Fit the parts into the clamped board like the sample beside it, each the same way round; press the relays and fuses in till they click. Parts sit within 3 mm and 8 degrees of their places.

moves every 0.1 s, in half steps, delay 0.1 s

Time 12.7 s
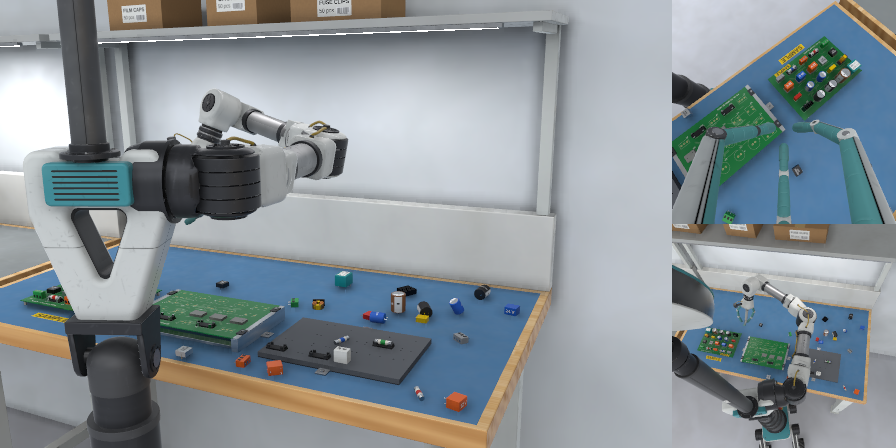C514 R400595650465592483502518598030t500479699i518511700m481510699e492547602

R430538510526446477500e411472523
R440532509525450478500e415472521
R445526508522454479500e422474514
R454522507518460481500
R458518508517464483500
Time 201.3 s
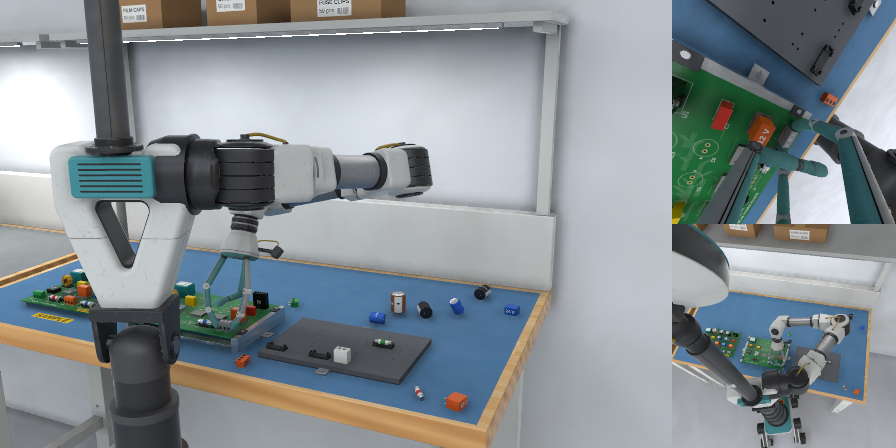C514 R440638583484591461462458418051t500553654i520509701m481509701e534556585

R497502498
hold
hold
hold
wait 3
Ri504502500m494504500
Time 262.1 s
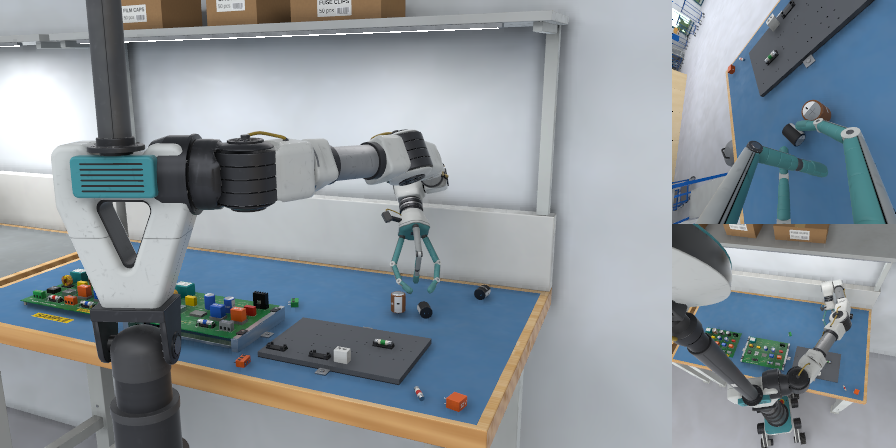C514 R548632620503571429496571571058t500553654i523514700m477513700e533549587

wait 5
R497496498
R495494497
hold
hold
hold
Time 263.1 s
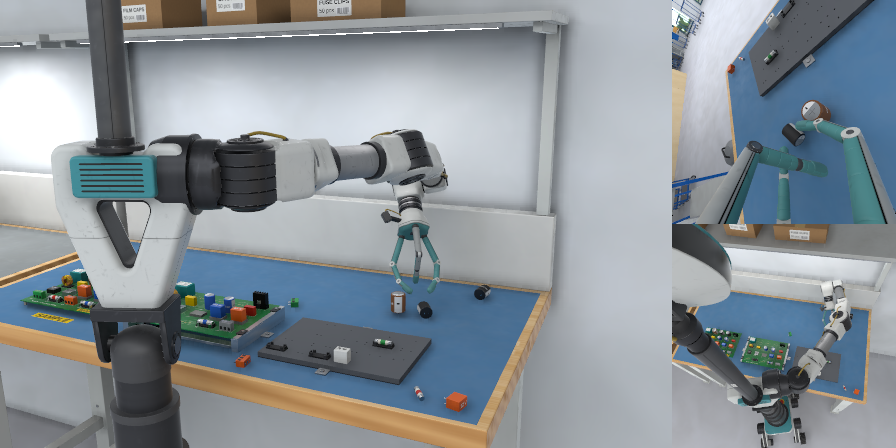C514 R548631620504571430496570571058t500553654i523514700m477513700e533549587

R499490497504488512500
R502482497506474526500
R506480495511456540500
R508486496513446548500
R508490496514438554500
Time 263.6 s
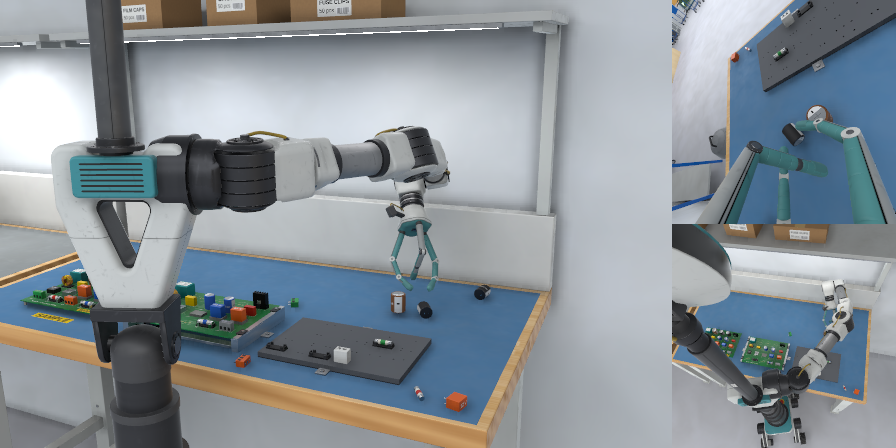C514 R549630620504574433474565571058t500553654i523514700m477513700e536547584

R507494497516434555500
R507496497517432553500
R508496498518430551500
R506496499516428550500
R504496501516428547500
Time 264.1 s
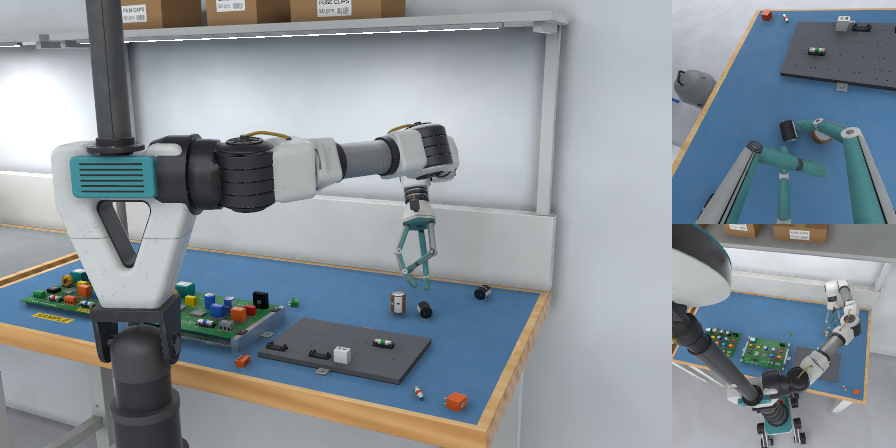C514 R551630621503583444422537551058t500553654i523514700m477513700e542544576

R504496501515426545500
R504496501516426543500
R504496501516424540500
R503496499517424539500
R502496501518422537500e518492464
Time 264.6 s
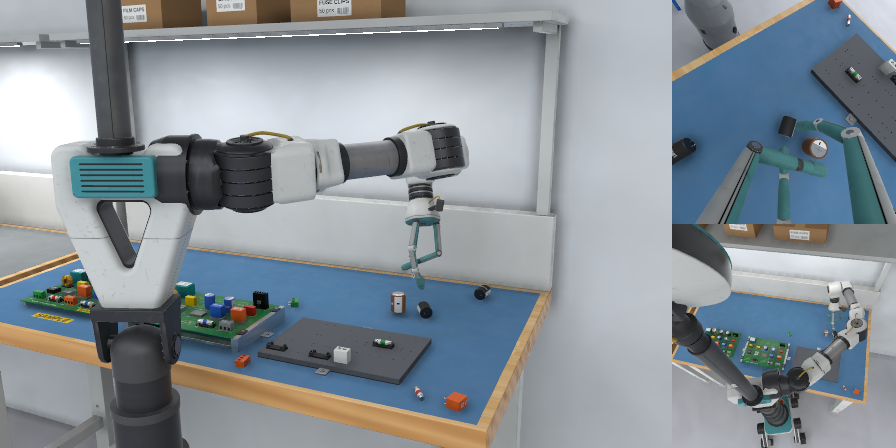C514 R553630622503590456400504503058t500553654i523514700m477513700e547543568

R500496500518420534500
R500496500517420531500
R497496501517420529500
R499496502517418529500
R498494499518418527500
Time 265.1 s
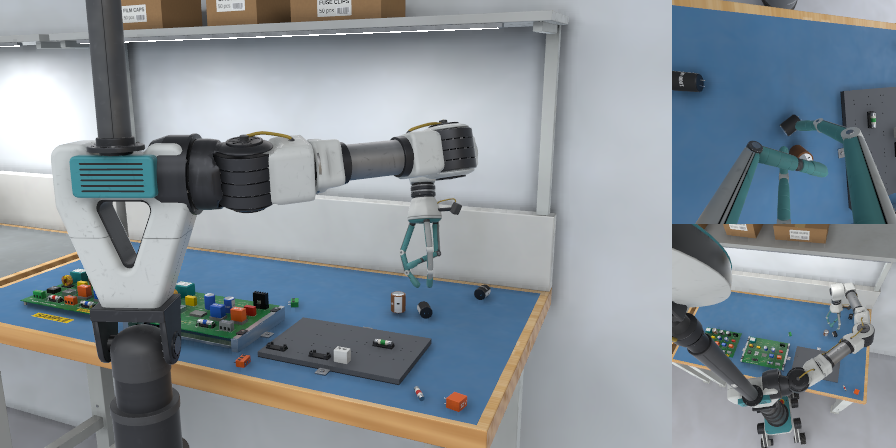C514 R553630624502595469417485447058t500553654i523514700m477513700e551542559

R498494499517416524500
R497494498517416521500
R497494498517416517500
R497494498519420515500
R496496495515430513500
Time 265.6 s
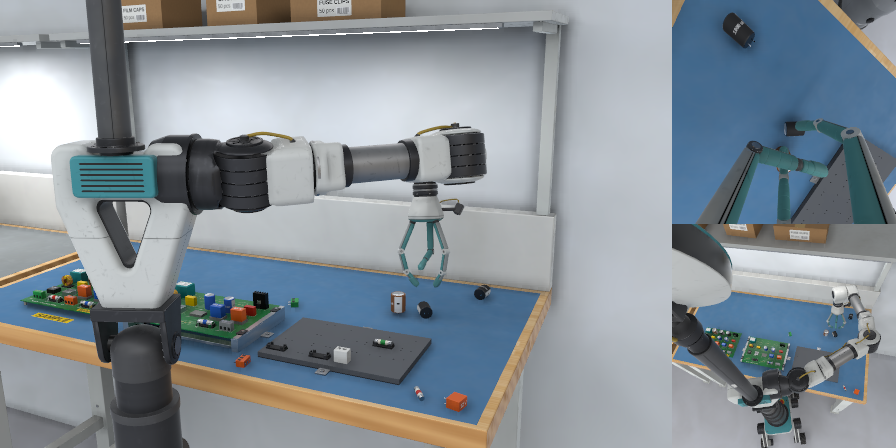C514 R553630625502598482465484408058t500553654i523514700m477513700e554543550

R495498497513440509500
R495504497510452507500
R497510498507464505500
R497508498505478503500
hold
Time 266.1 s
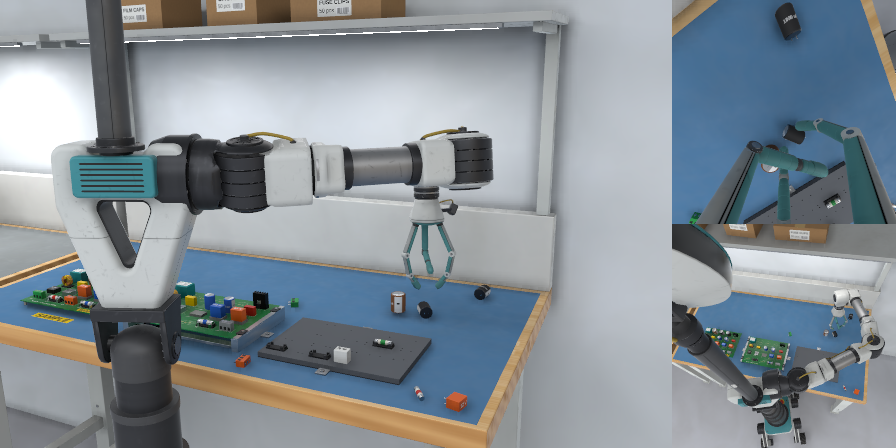C514 R553631625501600490504490401058t500553654i523514700m477513700e556544544

hold
hold
hold
hold
hold
Ri502501500m498501500
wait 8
R495512494
R492526490
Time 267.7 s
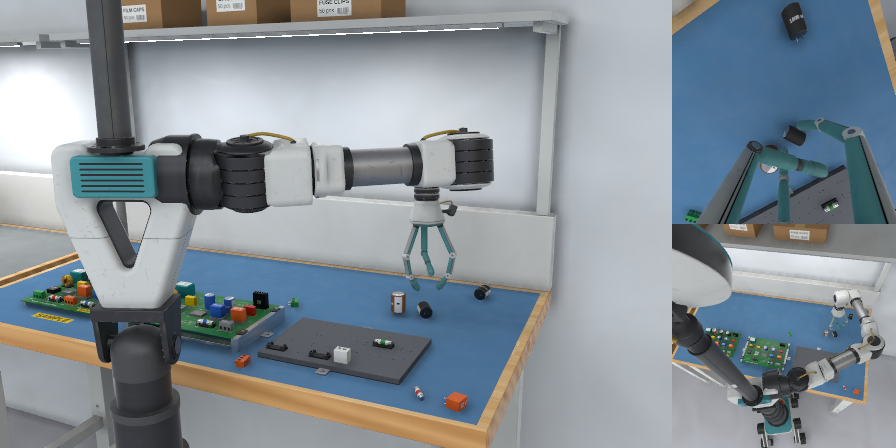C514 R553632625500600491506491401061t500553654i525515700m475514700e556544543

R486538485500498500500
R484540484
R484536484
R487532486
R492526490
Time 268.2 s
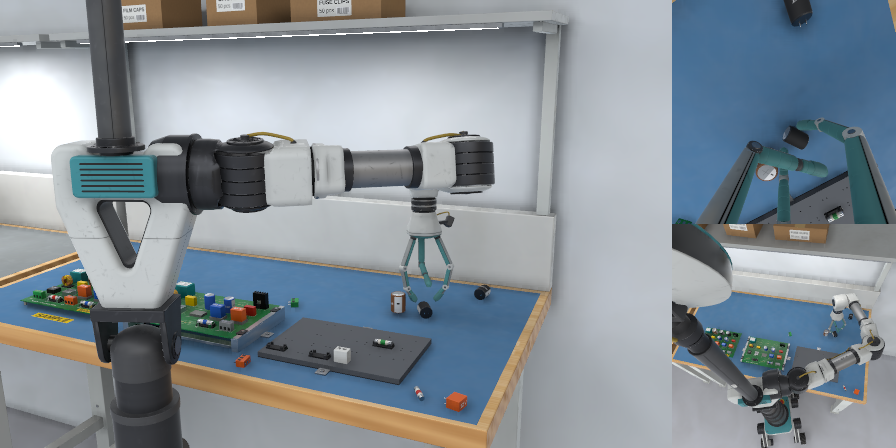C514 R551639623501600491507491401061t500553654i525515700m475514700e556546542

R495520494
hold
R497504498
hold
hold
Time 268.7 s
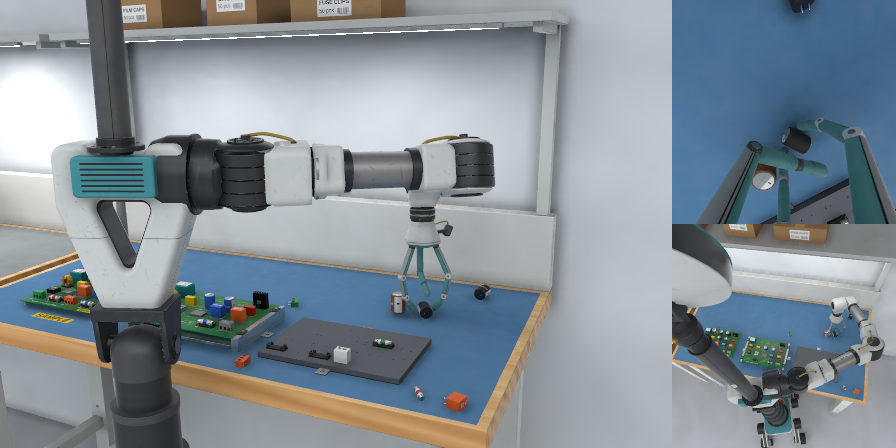C514 R550643622500600491507491401061t500553654i525515700m475514700e556547542

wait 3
Ri494496501m507496501
hold
Ri493496500m507496500
Ri491495499m509495499
Ri491496499m510496499
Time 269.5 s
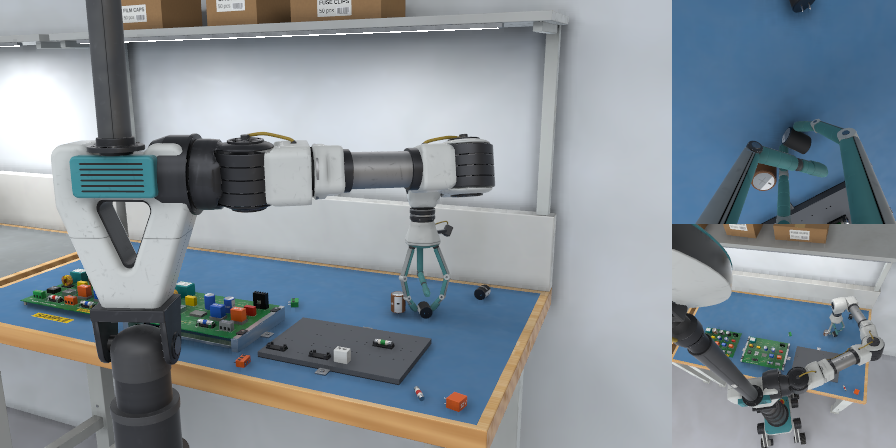C514 R550644622500600491507491401053t500553654i520511701m480511701e556547542

hold
Ri492499499m509499498
Rm509499498
hold
hold
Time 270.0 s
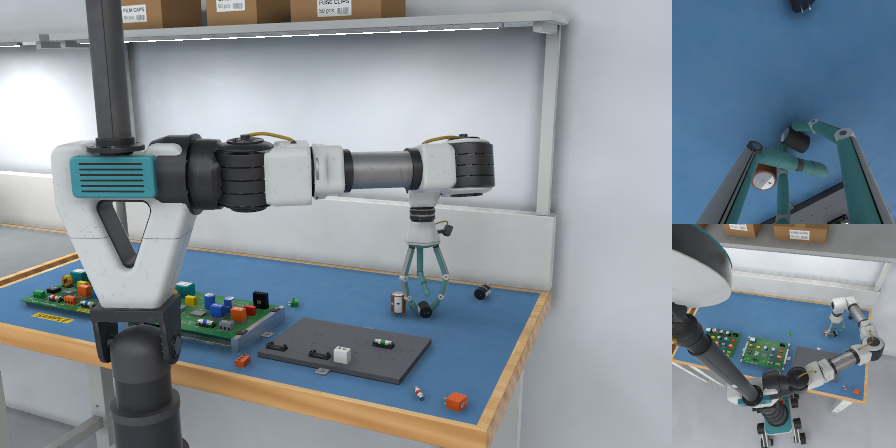C514 R550643622500600491507491401051t500553654i520510702m481509702e556547542

R498490499
R499482497
R508474488
R518474478
R524484473
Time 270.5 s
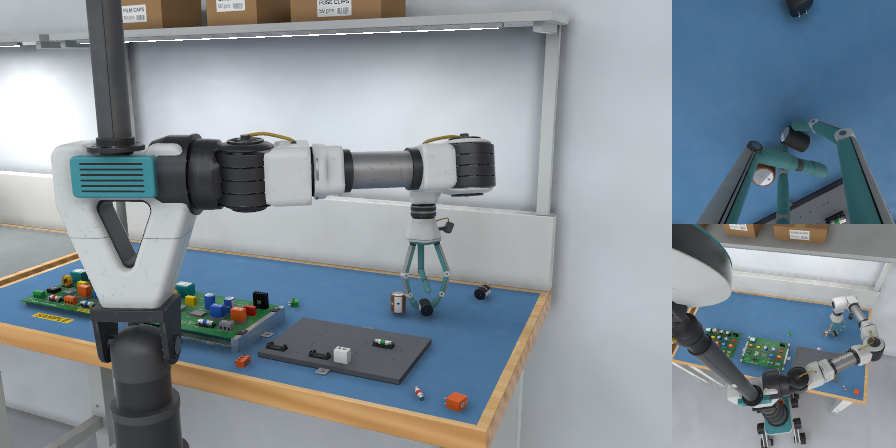C514 R551641621500600491507491401051t500553654i520510702m481509702e556547541

R525498474
R517510483
R507514490
R501512496
R498510496
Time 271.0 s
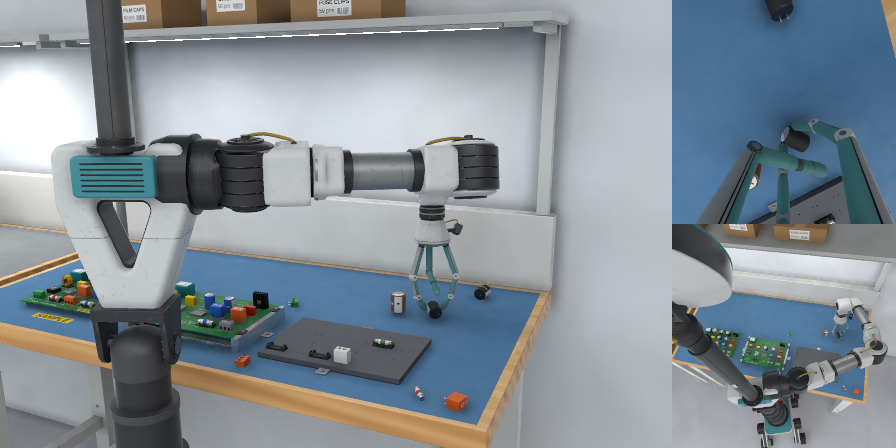C514 R555642618500600491507491401051t500553654i520510702m481509702e557547537

hold
hold
hold
hold
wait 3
Ri507504500m492505500
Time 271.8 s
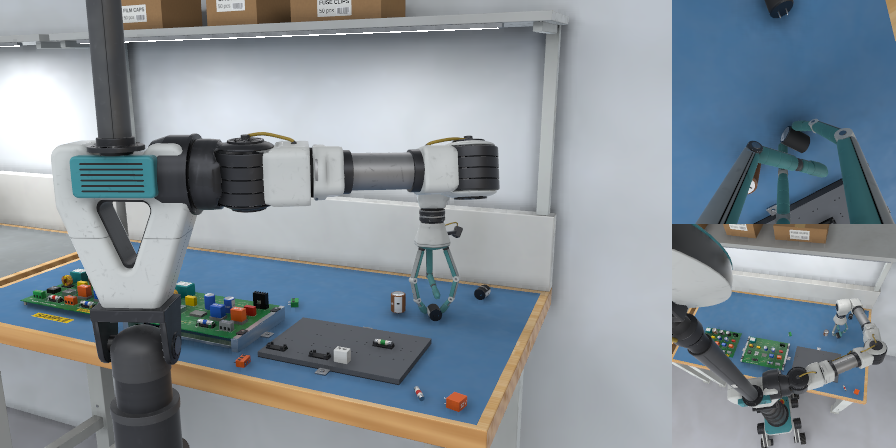C514 R555643617500600491507491401051t500553654i520510702m481509702e557547537

Ri508505500m493504500
Ri508504500m493504499
Ri502502499m496502499
Ri498500498m500501499
Rm501501499
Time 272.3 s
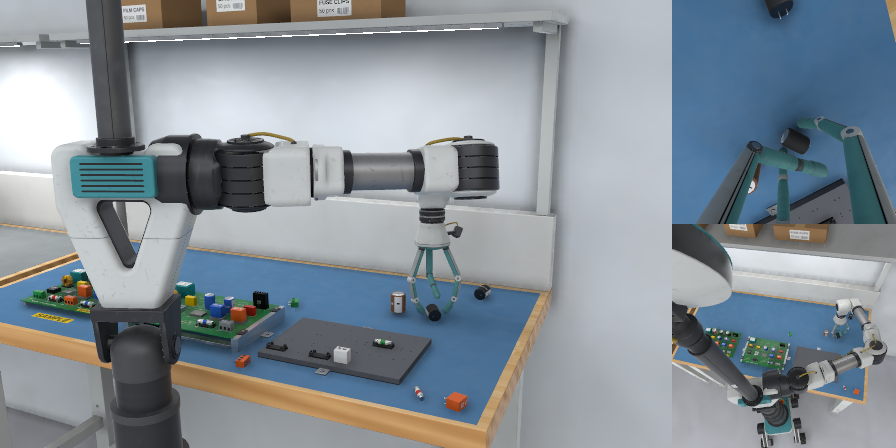C514 R555643617500600491507491401063t500553654i527514701m473514701e557547537

hold
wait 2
R498472503491500499500e497490525
R500450510480500498500e491484559
R502446526456500496500
R503460534437500496500
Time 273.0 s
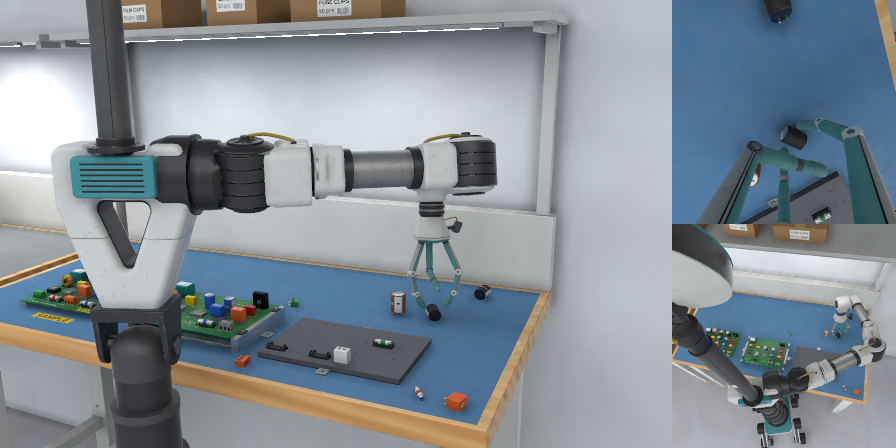C514 R555639618501599485507485401061t500553654i525514700m475514700e556546540

R503478538430500493500
R499488533436500494500
R497506522450500495500
R498518513463500497500
R498520506
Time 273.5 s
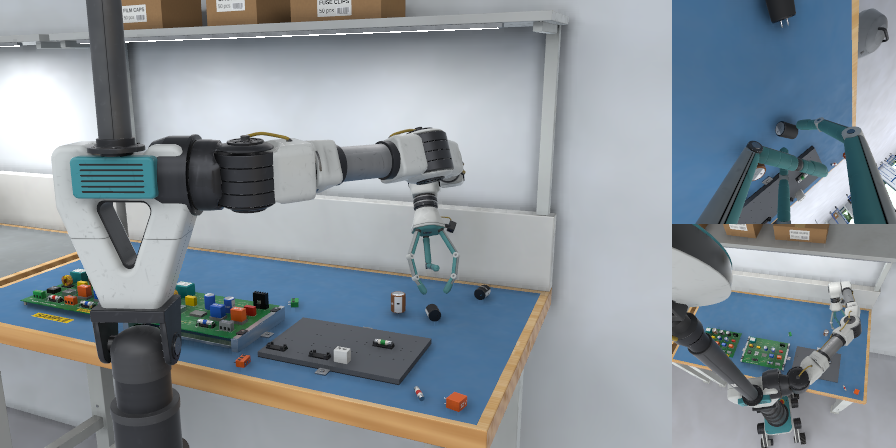C514 R556635622503583444506444418061t500553654i525514700m475514700e542547575

hold
hold
hold
hold
hold
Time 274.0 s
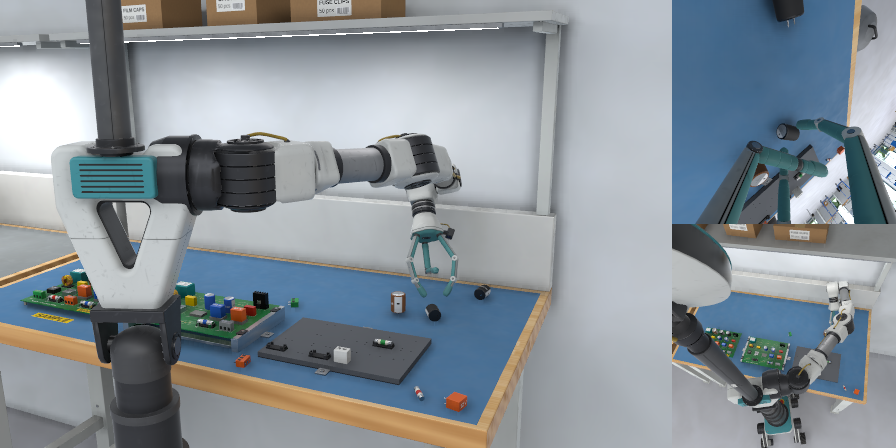C514 R557637623504579439506439421061t500553654i525514700m475514700e537550583

hold
R493508485
R489522478498500499500
R486530471
R487532474
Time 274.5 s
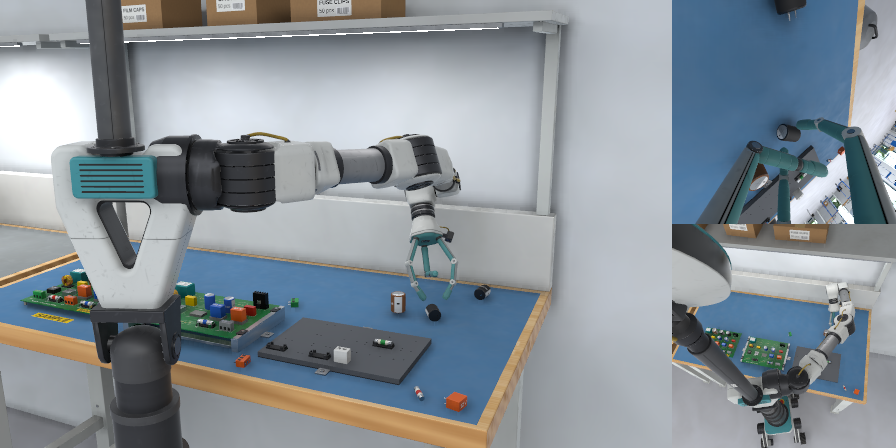C514 R556640621505579438506438422061t500553654i525514700m475514700e537551582

R489526480
R494522488
hold
R497506498
hold
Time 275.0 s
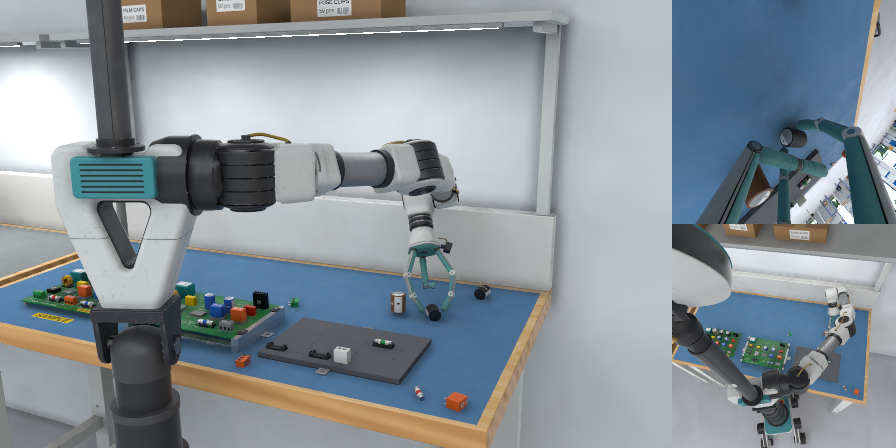C514 R555645618505578438506438422061t500553654i525514700m475514700e539553580

hold
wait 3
Ri493496501m507496501
hold
Ri492496500m507496500
Ri491495499m509495499
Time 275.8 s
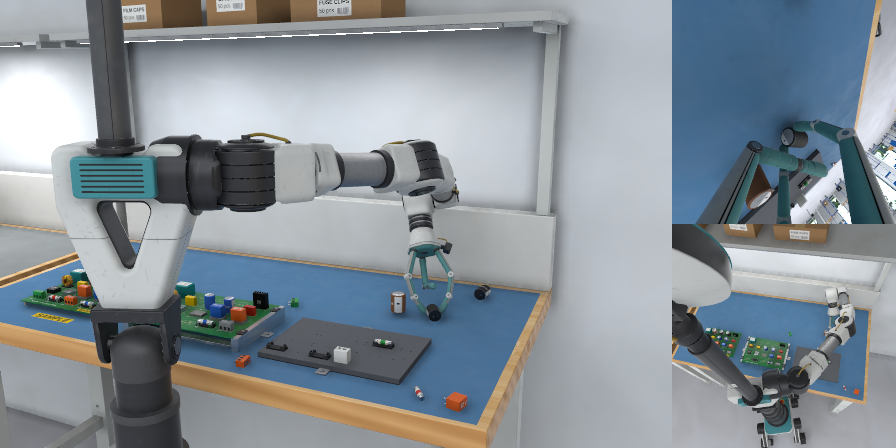C514 R555645618505578438506438422053t500553654i520511701m480511701e538553580

Ri490495498m510495498
Ri491496498
Ri491498498m509497498
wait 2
R497488498
R497478498
R497466498
R498460496
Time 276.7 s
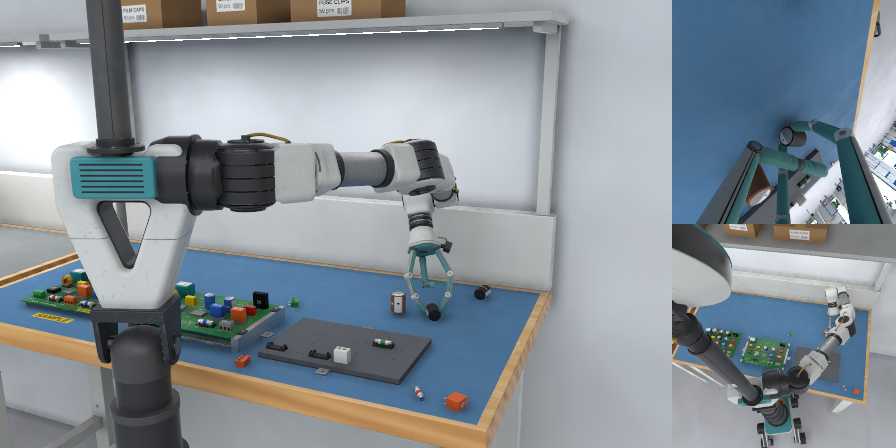C514 R555644618505578438506438422051t500553654i519509701m481509701e539553580

R498468496
hold
hold
hold
hold
